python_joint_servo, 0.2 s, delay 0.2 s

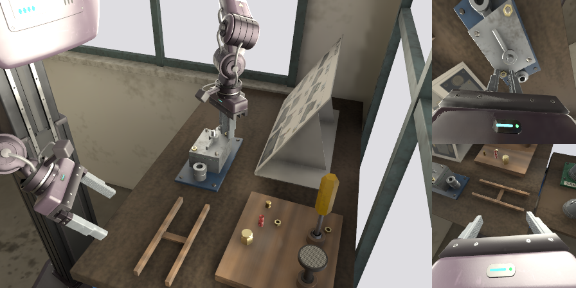R joints 45 71 -111 132 14 -34 -128, 328 -111 937, 52 44 -73, 64 -77 0, 98. L joints 69 72 -104 114 -60 -19 -162, 340 311 895, 0 0 -100, -94 34 0, 20. Torso joints 858. Base. Camera 788 -380 1463, -46 66 -60, 82 58 0
right.servo_j([0.790, 1.242, -1.932, 2.312, 0.252, -0.592, -2.238])
right.gripper.move(0.098)
left.servo_j([1.210, 1.252, -1.822, 1.986, -1.054, -0.329, -2.831])
left.gripper.move(0.020)
torso.move(0.858)
base.move(0.000, 0.000, 0.000)

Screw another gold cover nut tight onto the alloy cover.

left.servo_j([1.180, 1.256, -1.786, 1.986, -1.063, -0.332, -2.516])
